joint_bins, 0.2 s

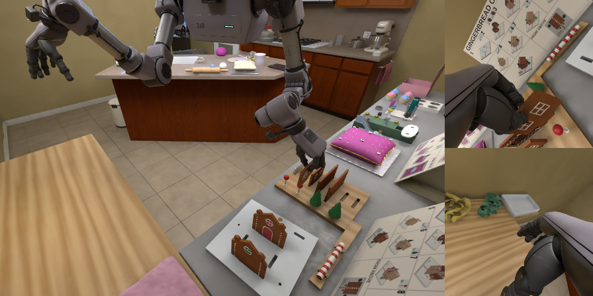R joints 43 -15 94 -54 -115 53, 550 -274 459, 9 2 -100, 23 -97 0, 96, tips 15 -12 123, 26 105 124, 5 106 125, -16 106 122, -40 102 103. L joints -24 14 119 -28 -100 66, 238 440 173, -28 11 -95, -33 -94 -1, 2, tips 15 -39 124, 21 -56 126, 5 -56 125, -12 -43 55, -28 -40 51. Torso joints 681. Base. Camera 855 456 630, -71 -40 -57, -48 88 -1

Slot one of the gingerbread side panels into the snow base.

128 128 128 128 128 128 255 128 128 128 128 128 128 128 128 128 128 128 128 128 128 128 155 133 109 135 124 120 0 128 128 128 128 128 128 128 128 128 128 128 128 128 128 128 128 128 128 128
